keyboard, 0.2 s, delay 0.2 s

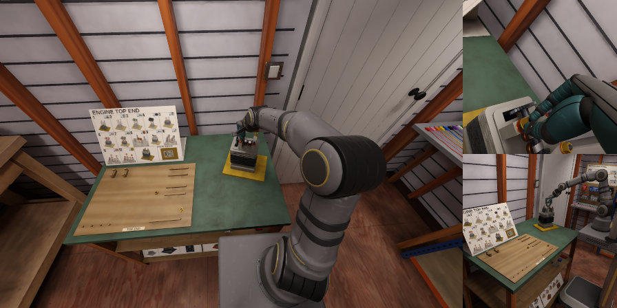R 43 508 532, -1 100 1, -29 -1 96, 0, tips 13 29 105, 14 45 105, 6 38 53. Base. Camera 746, 0 76 65, 100 0 0

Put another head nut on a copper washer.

> r1 w1
